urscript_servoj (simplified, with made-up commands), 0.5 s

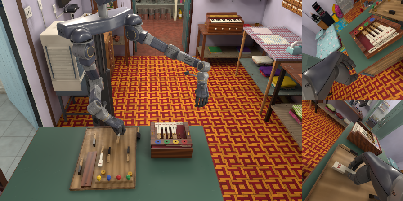R joints 72 -14 -34 102 33 -80 -80, 370 -232 862, 6 4 -100, 80 60 7, 8, tips 15 34 124, 24 56 126, 7 57 125, -10 40 60, -21 40 54. L joints 26 67 -62 41 78 -69 -44, 647 198 991, -13 5 -99, -64 76 12, 20, tips 15 -29 124, 21 -64 125, 4 -64 126, -12 -65 122, -28 -67 109. Torso joints 709. Base. Camera 1282 -954 1890, -55 62 -56, 75 67 0
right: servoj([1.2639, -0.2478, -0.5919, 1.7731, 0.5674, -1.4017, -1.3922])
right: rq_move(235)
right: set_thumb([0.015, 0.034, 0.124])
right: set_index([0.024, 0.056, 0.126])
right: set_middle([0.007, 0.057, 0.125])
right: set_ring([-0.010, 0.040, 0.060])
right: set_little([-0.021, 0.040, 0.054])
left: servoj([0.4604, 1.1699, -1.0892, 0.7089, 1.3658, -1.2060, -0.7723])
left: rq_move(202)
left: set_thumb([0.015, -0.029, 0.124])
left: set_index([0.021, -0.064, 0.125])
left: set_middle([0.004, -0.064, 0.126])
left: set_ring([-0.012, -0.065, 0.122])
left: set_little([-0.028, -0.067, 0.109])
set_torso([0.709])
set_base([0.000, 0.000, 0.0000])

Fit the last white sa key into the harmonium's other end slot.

right: servoj([1.2002, -0.0410, -0.8784, 1.8540, 0.5624, -1.4244, -0.9454])
right: rq_move(255)
right: set_thumb([0.016, 0.046, 0.120])
right: set_index([0.022, 0.050, 0.123])
right: set_middle([0.006, 0.052, 0.123])
right: set_ring([-0.011, 0.042, 0.057])
right: set_little([-0.021, 0.041, 0.052])
left: servoj([0.4584, 1.1708, -1.0889, 0.7055, 1.3665, -1.2065, -0.7731])
left: rq_move(203)
left: set_thumb([0.015, -0.030, 0.125])
left: set_middle([0.004, -0.065, 0.125])
